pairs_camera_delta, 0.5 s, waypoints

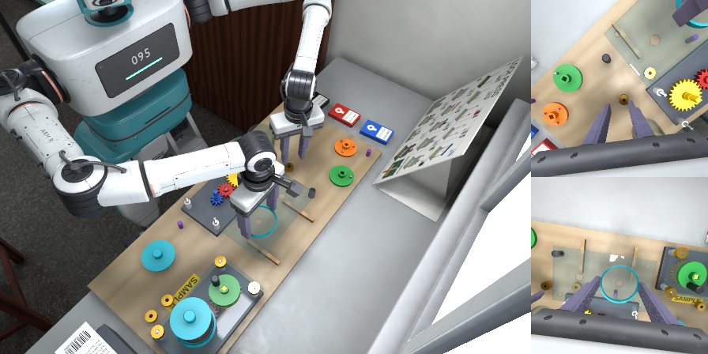R -16 101 920, 0 57 82, -61 65 -45, 88. L 77 -58 1071, -1 57 82, -94 27 -19, 40. Base. Camera 909, 0 -57 -82

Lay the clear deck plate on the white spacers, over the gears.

R: position x=-86 y=-70 z=+16 rotation rx=+0.4 ry=-0.2 rz=+0.1 grip=-12 | L: position x=+0 y=+0 z=+0 | base forward=+0 left=+0 turn_left=+0.0
